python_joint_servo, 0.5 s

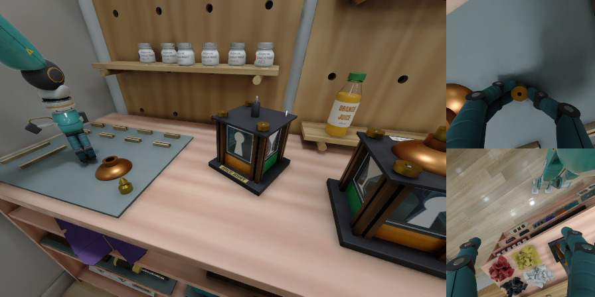R joints 109 108 -72 133 121 -97 -39, 270 -326 386, 0 0 -100, 0 100 0, 126, tips 0 -75 146, 12 74 147, -12 74 147. L joints 33 107 -90 86 -48 31 53, 171 675 25, 0 0 -100, 1 100 0, 17, tips 0 17 145, 12 -15 146, -12 -18 146. Torso joints 482. Base. Head 45 32. Camera 172 63 319, 60 60 -53, 71 -71 0
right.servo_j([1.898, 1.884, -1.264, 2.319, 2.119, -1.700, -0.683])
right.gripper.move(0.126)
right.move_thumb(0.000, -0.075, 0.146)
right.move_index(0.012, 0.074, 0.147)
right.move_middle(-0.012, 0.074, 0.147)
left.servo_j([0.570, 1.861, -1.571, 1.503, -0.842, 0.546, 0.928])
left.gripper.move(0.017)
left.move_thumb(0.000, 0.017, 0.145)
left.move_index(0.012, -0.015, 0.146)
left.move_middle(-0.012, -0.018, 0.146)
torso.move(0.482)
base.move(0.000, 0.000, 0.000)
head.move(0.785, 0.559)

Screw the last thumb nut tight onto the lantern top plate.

left.servo_j([0.665, 1.917, -1.470, 1.584, -1.038, 0.690, 1.224])
left.gripper.move(0.002)
left.move_thumb(0.000, 0.003, 0.139)
left.move_index(0.012, -0.003, 0.142)
left.move_middle(-0.012, -0.006, 0.142)
head.move(0.783, 0.559)
